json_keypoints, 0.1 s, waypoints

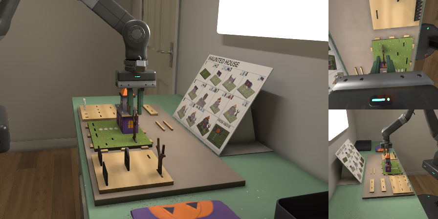R 510 -257 121, 0 0 -100, -99 17 0, 16. Base. Camera 165 -1072 366, 46 85 -26, 88 -47 4
{"arm": {"points": [510.1, -257.1, 241.4, 528.1, -260.3, 121.4, 492.8, -254.2, 121.3]}, "base": [0.0, 0.0, 0.000]}

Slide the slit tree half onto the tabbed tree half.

{"arm": {"points": [509.4, -267.0, 273.5, 526.6, -269.7, 153.4, 491.4, -263.6, 153.5]}, "base": [0.0, 0.3, 0.000]}
